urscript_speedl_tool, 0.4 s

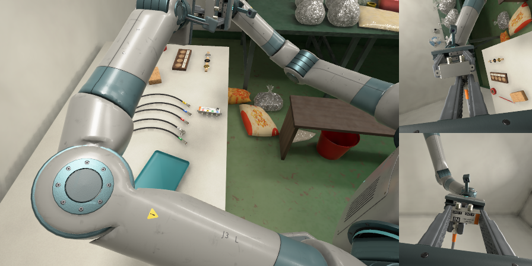R 33 293 692, -33 -31 -89, 9 -95 29, 54. L -2 303 685, 28 41 87, -12 91 -40, 11. Camera 1584, 0 76 65, 100 0 0

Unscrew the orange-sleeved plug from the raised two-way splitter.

speedl(in_tool([0.001, 0.003, 0.012, 0.75, 0.00, -0.03]), a=5) # right
rq_move(167) # right
speedl(in_tool([0.000, -0.005, 0.001, -0.75, 0.00, 0.01]), a=5) # left
rq_move(255) # left
